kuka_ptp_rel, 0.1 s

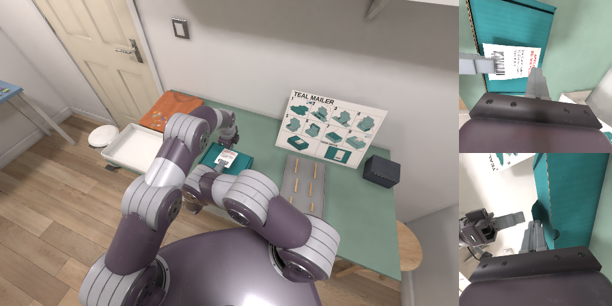R joints -48 65 46 59 87 -84 -100, 481 -58 93, 78 -61 -10, -8 6 -99, 0. L joints -31 65 -1 67 1 37 -96, 553 -109 130, 17 -12 -98, 79 -58 20, 0. Torso joints 756. Base. Head -10 54. Camera 15 -13 842, 57 -10 -81, -17 -98 0

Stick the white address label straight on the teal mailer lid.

R: PTP_REL {A1 -0.19, A2 0.61, A3 -0.20, A4 -0.42, A5 0.19, A6 -0.04, A7 -0.01}
R: GRIP(0.0)
L: PTP_REL {A1 0.01, A2 0.50, A3 0.20, A4 -0.23, A5 0.02, A6 -0.47, A7 -0.04}
